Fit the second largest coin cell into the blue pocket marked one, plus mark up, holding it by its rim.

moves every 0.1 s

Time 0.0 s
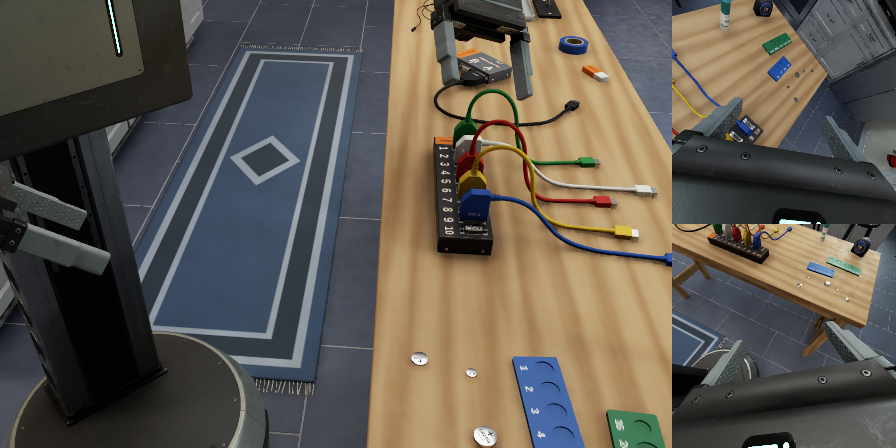C537 R444601375574563523547476415110e343566324 L549593439507564424414466463110e538569549

L500500500500500500494
L498501494501500500500
L494503485503499500483
L490507473505499499500
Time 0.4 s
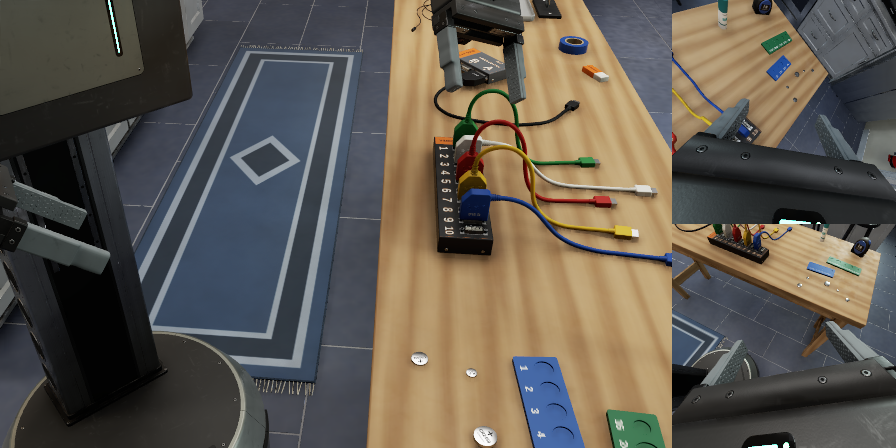C537 R444601376574563523547476415110e343566324 L547594435507566425414466462093e540571545

L486511464508499498486e526507441
L483516457510498498500e525497433
L481520453510498498486e521487430
L480526453511498498500e515484431
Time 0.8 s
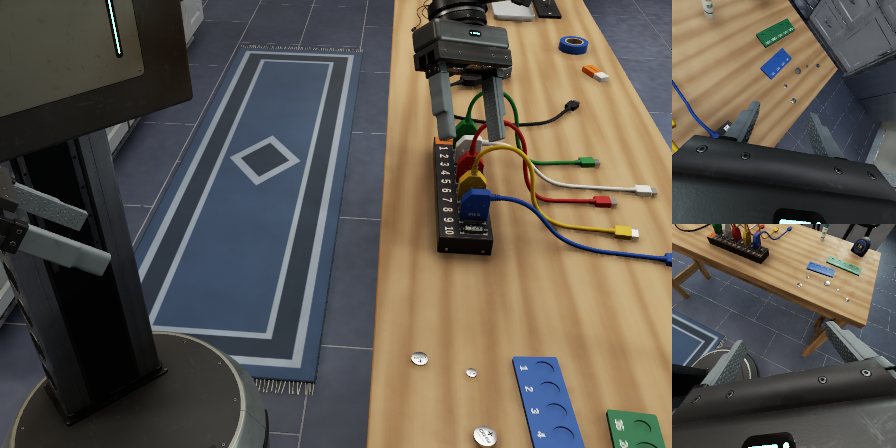C537 R444601375574563523547476415110e343566324 L540601418510575434414474456065e549571520

L480529454511498498486e508481432
L481533457511498498500e503480433
L482536459511497498486e499480437
L483539461511497498500e494480437
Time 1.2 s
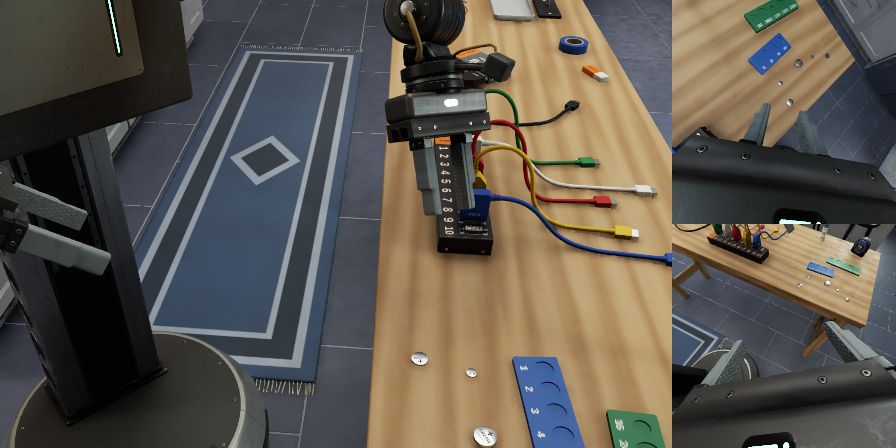C537 R444601375574563523547476415110e343566324 L534613403514583445415482451038e551564493

L485542464511498498492e489482438
L487546466511498498500e485483439
L490549470511498498500e483494443
L493547476509498498500e484509451
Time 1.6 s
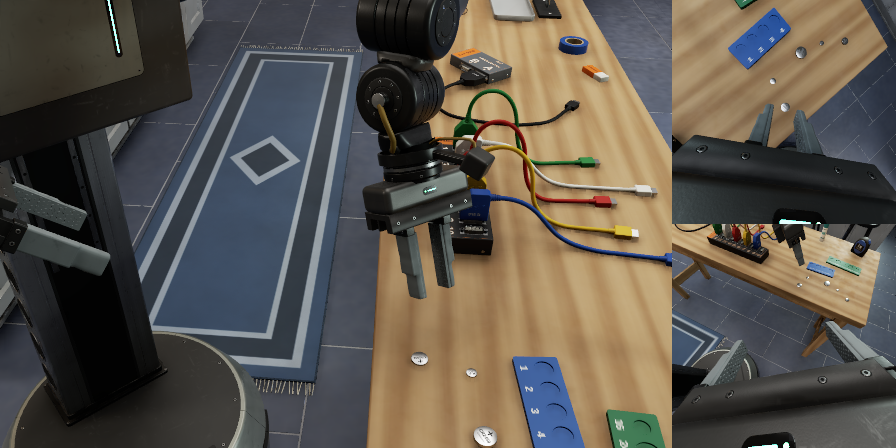C537 R444601375574563523547476415110e343566324 L528633388519590461416494446030e545558469

L496544482508498499500e486519460
L499536488506498500500e490518474
L500526494505499500500
L500515498
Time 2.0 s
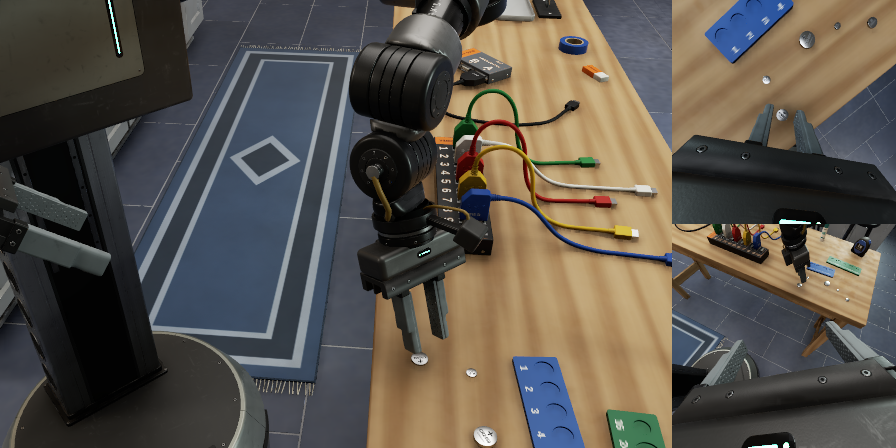C537 R444601375574563523547476415110e343566324 L528646384520593469417500444030e540564457

L500506499
hold
L500500500500500500500
hold
L499500500
L499502500
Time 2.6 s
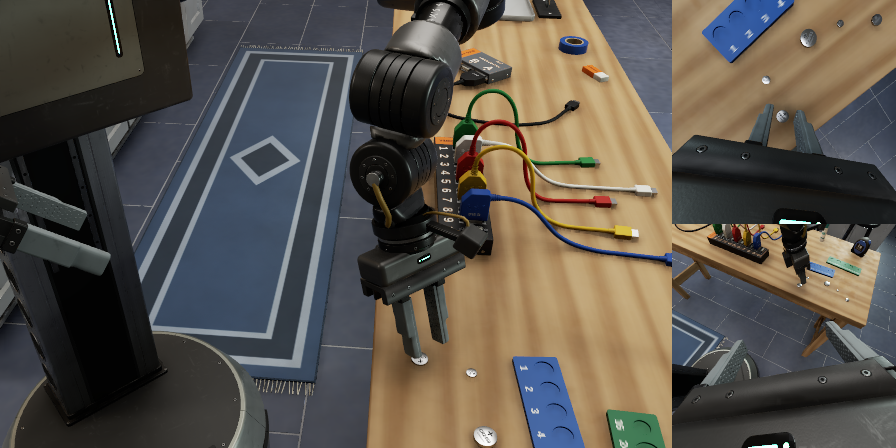C537 R444601375574563523547476415110e343566324 L528647383520593469417500444030e540565456

L499504500
L499506500
L499505500
L499505500
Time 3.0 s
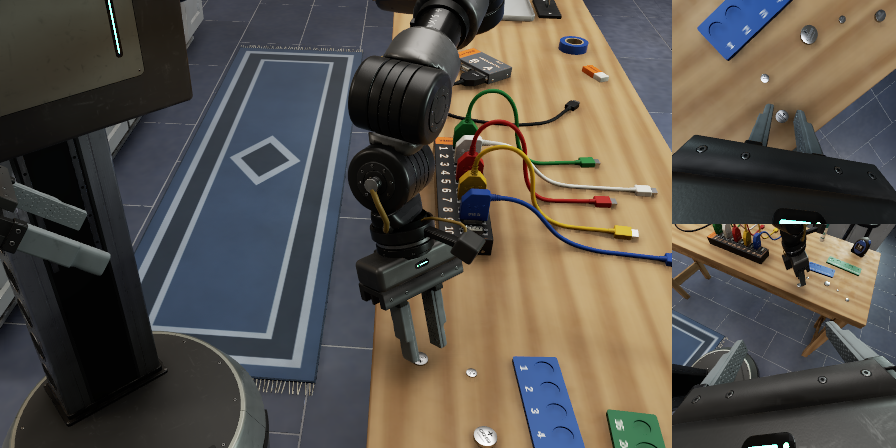C537 R444601375574563523547476415110e343566324 L527649383520593470417500444030e540566456

L499505500
L499505501
L500505501
L500505500
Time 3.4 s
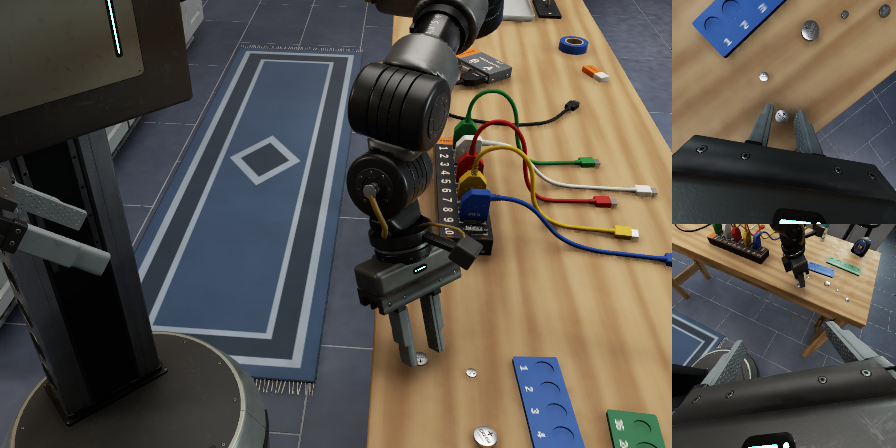C537 R444601375574563523547476415110e343566324 L527651383520593469417500444030e540568456

L500506500
L500504500
L500503501
L500502500
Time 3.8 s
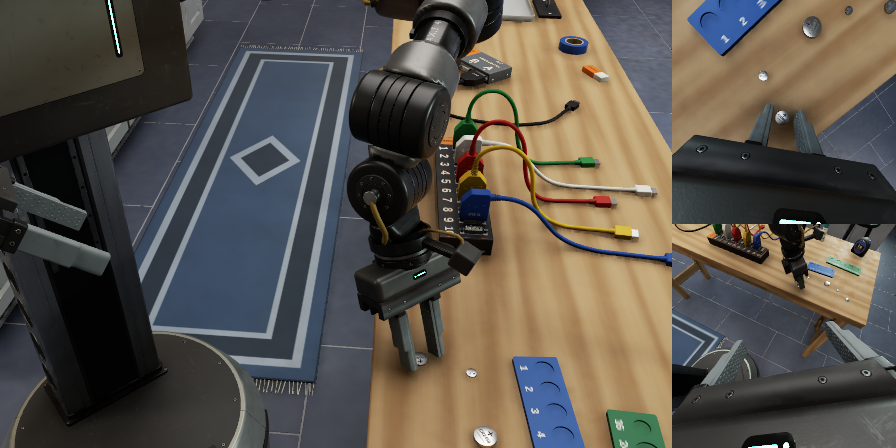C537 R444601375574563523547476415110e343566324 L527653383520593469417500444030e540569455

L500502500
L500502500
L500500500
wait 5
L500499500
L500499500500500500486
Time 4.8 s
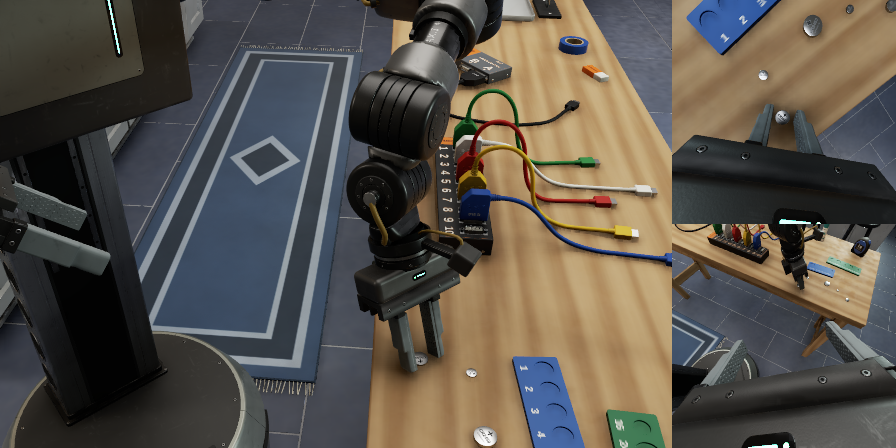C537 R444601375574563523547476415110e343566324 L527653384520593469417500444030e540569455

hold
L500499500
hold
L500499500
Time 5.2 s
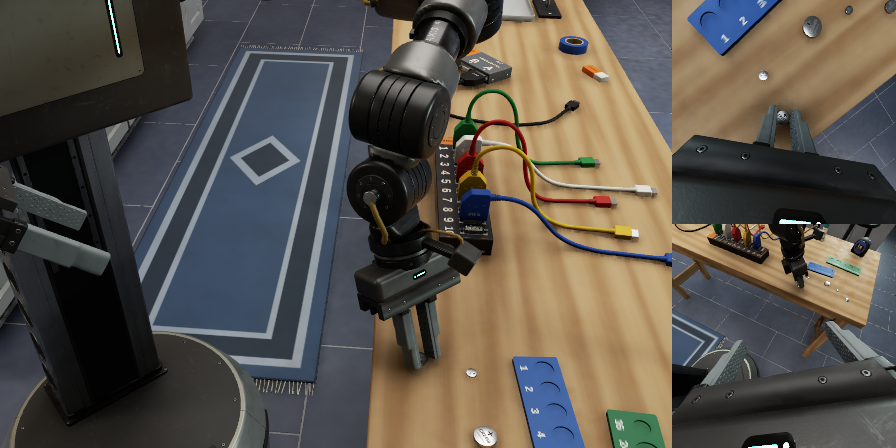C537 R444601375574563523547476415110e343566324 L527653383520593469417500444019e540569455

L500496500
L501491500500500500497
L503487500
L505486500
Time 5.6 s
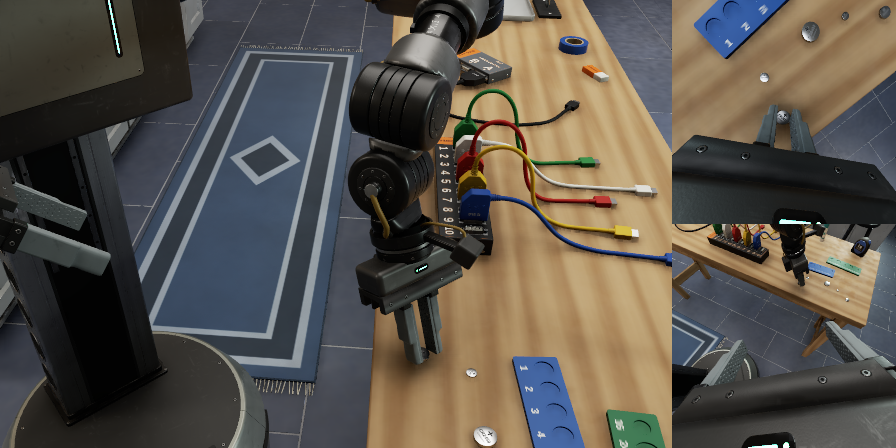C537 R444601375574563523547476415110e343566324 L528650383521593470417500444019e540567456

L504490500
hold
hold
L500500500
hold
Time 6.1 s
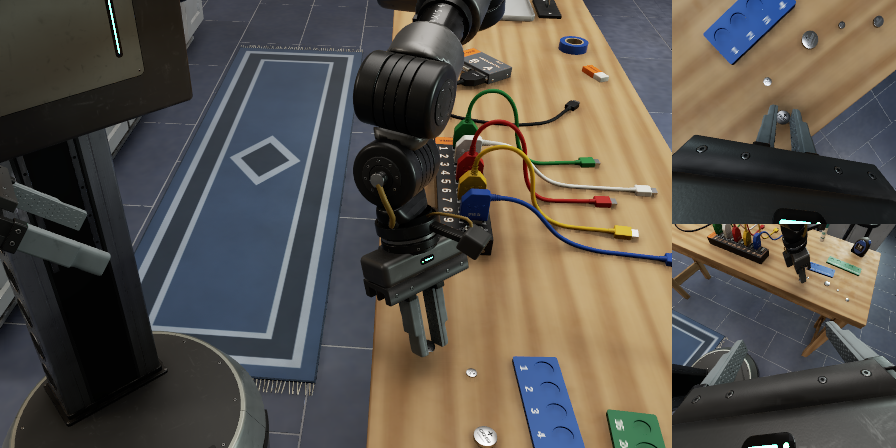C537 R444601375574563523547476415110e343566324 L529647383520593469417500444019e540565456

L505498499
L513496498500499500500
L526495497500498500500
L537495496500497500500
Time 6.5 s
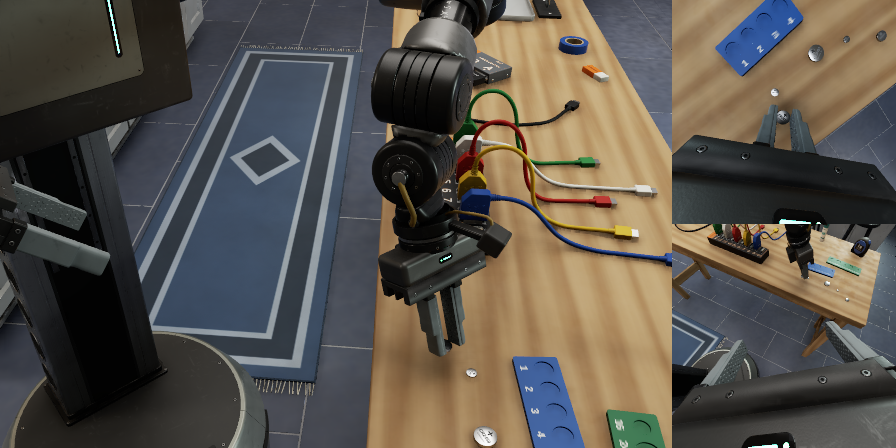C537 R444601375574563523547476415110e343566324 L535646382521593470418500443019e541565457

L546496495500497500500
L549499495500497500500
L549504495500497500500
L546509494499496500500
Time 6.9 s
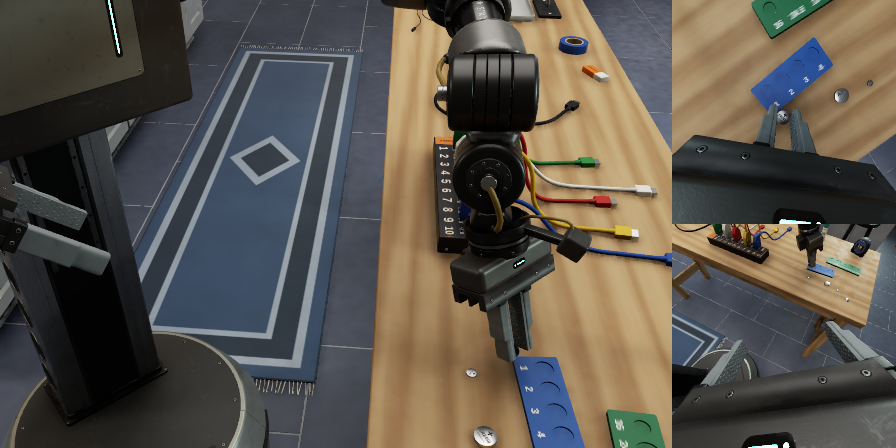C537 R444601375574563523547476415110e343566324 L555646380522593471420500439019e542565459

L537512495499497499500
L523512497500498499500
L510508499
L502504500
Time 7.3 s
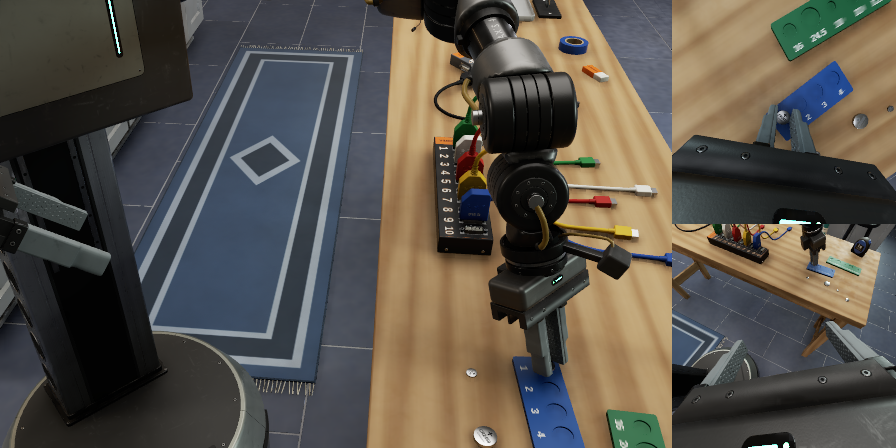C537 R444601375574563523547476415110e343566324 L563650379523593472422500437019e541569457

hold
hold
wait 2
L499501500
hold
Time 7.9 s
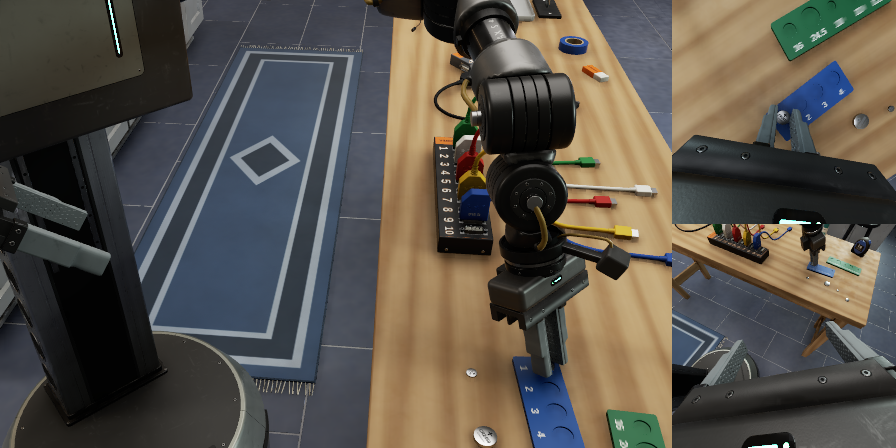C537 R444601375574563523547476415110e343566324 L563650379523593472422500437019e541569457

L499502500
hold
L500502500
hold
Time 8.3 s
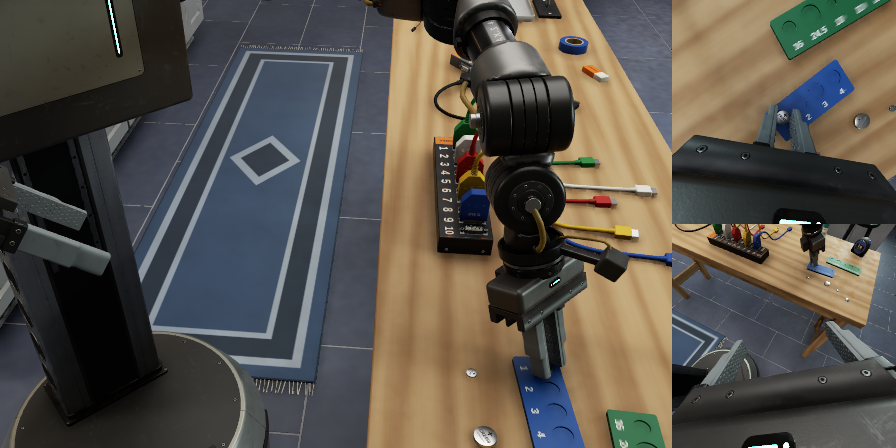C537 R444601375574563523547476415110e343566324 L563651379523593472422500437019e541569457

L500501500
L500501500
hold
L500500500
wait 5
L500500501500500500505
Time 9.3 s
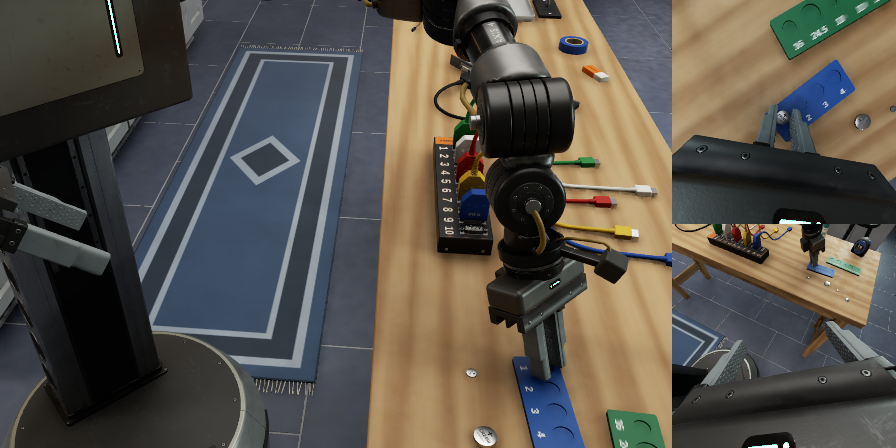C537 R444601375574563523547476415110e343566324 L563651379523593472422500437019e541570457

hold
hold
hold
L500499500500500500506
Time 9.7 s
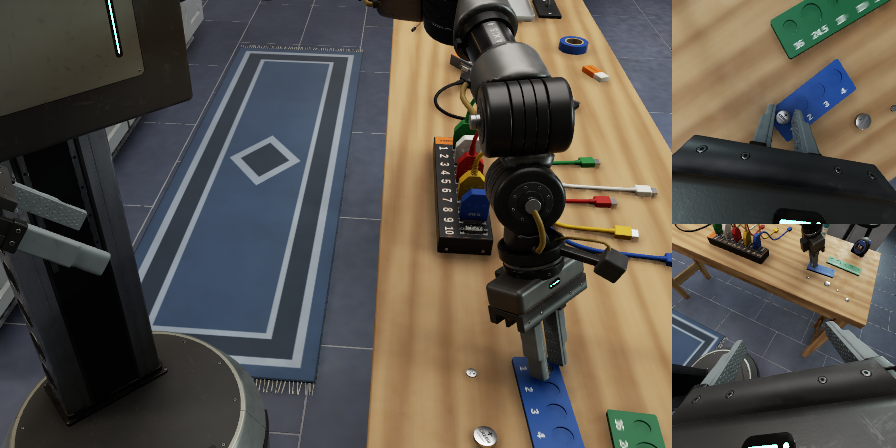C537 R444601375574563523547476415110e343566324 L563651379523593472422500437024e541569457

L500495500
L499489500499500500515
L497476503499500499500
L494465507499500499516
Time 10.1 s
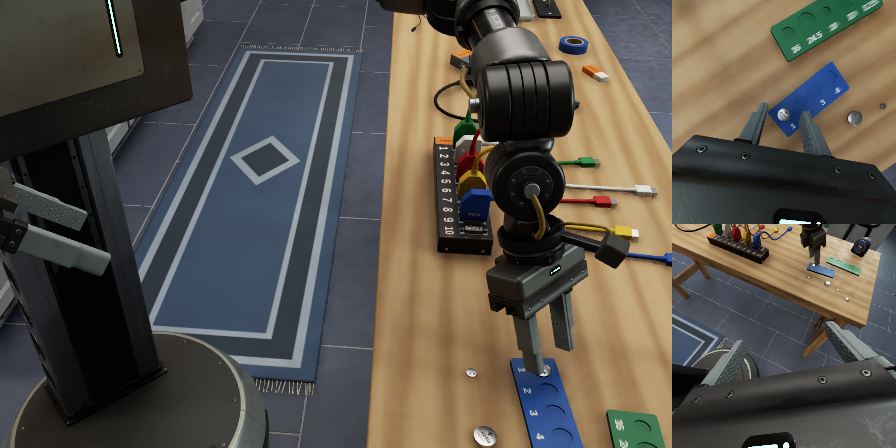C537 R444601375574563523547476415110e343566324 L562647379523593471422500437045e541567458

L491459512499500499500
L488461515499500499500
L488468515499500499500
L490477513
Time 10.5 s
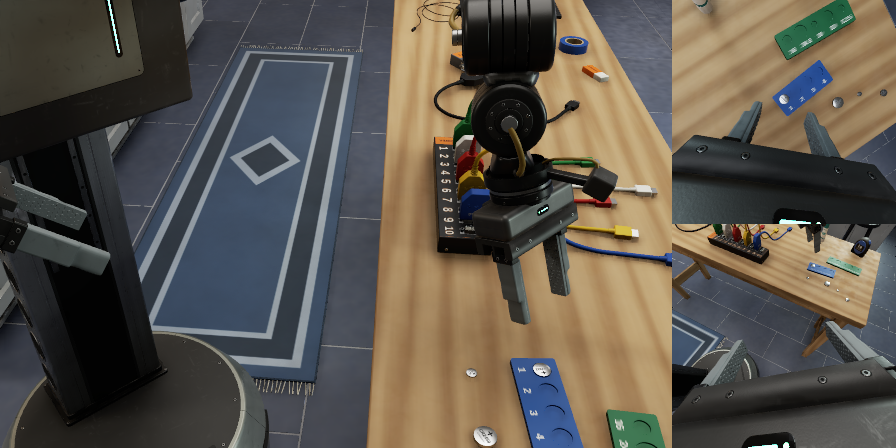C537 R444601375574563523547476415110e343566324 L558631385525592469422500437060e544558465

L493488508
hold
hold
hold
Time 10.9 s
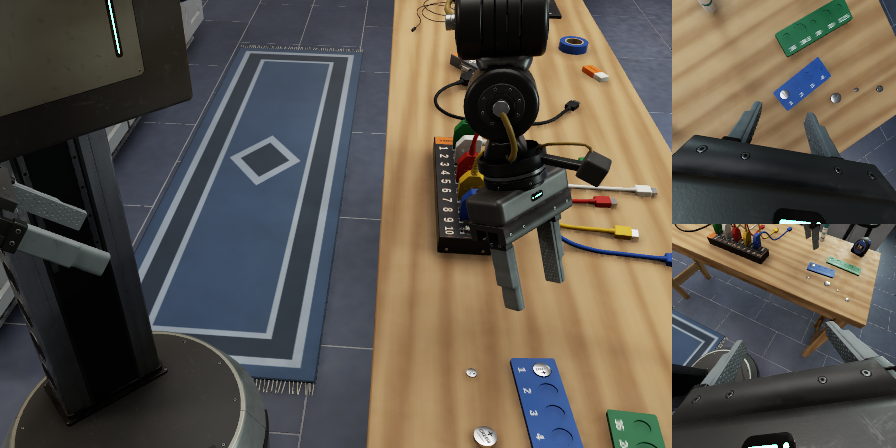C537 R444601375574563523547476415110e343566324 L557629386525592469422500437060e544557467

hold
hold
hold
hold
